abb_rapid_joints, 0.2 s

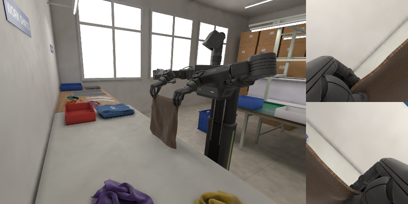R joints 82 58 -82 139 36 -81 79, 473 -148 304, 27 2 -96, 96 8 28, 0, tips 14 32 106, 22 40 105, 6 42 107, -11 39 103, -23 40 92. L joints 110 45 -112 137 39 -76 98, 474 104 305, 28 -2 -96, -96 8 -28, 1, tips 15 -35 103, 18 -49 105, 4 -49 105, -10 -43 102, -23 -45 92. Torso joints 792. Base. Camera 987 729 514, -49 -84 -24, -87 49 3
T_ROB_R: MoveAbsJ [82.2,58.0,-82.3,139.4,36.3,-81.3,78.6], vmax, fine, tool0;
T_ROB_R: g_MoveTo 0.0;
T_ROB_R: Set_thumb [13.6,32.3,105.6];
T_ROB_R: Set_index [22.1,39.7,104.8];
T_ROB_R: Set_middle [5.8,41.8,106.6];
T_ROB_R: Set_ring [-10.5,38.6,102.5];
T_ROB_R: Set_little [-22.8,40.2,92.1];
T_ROB_L: MoveAbsJ [110.1,45.4,-111.8,137.2,39.2,-76.1,98.4], vmax, fine, tool0;
T_ROB_L: g_MoveTo 1.1;
T_ROB_L: Set_thumb [14.7,-35.3,103.1];
T_ROB_L: Set_index [18.4,-48.6,105.4];
T_ROB_L: Set_middle [4.0,-49.3,105.4];
T_ROB_L: Set_ring [-10.5,-42.6,102.2];
T_ROB_L: Set_little [-23.2,-44.9,91.8];
Set_torso [791.6];
Set_base [0.0,0.0,0.0];

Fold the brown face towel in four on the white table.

T_ROB_R: MoveAbsJ [82.2,58.1,-82.4,139.4,36.3,-81.2,78.5], vmax, fine, tool0;
T_ROB_R: Set_thumb [15.3,58.1,93.8];
T_ROB_R: Set_index [16.5,29.2,99.9];
T_ROB_R: Set_middle [4.1,33.7,101.8];
T_ROB_R: Set_ring [-10.5,39.5,102.5];
T_ROB_R: Set_little [-23.6,40.8,92.0];
T_ROB_L: MoveAbsJ [110.1,45.5,-111.8,137.2,39.2,-76.1,98.4], vmax, fine, tool0;
T_ROB_L: g_MoveTo 0.0;
T_ROB_L: Set_thumb [14.5,-50.6,95.8];
T_ROB_L: Set_index [17.2,-37.6,100.8];
T_ROB_L: Set_middle [4.1,-43.7,103.0];
T_ROB_L: Set_ring [-10.5,-42.5,102.2];
T_ROB_L: Set_little [-23.1,-45.3,91.8];
Set_base [0.0,0.1,0.0];
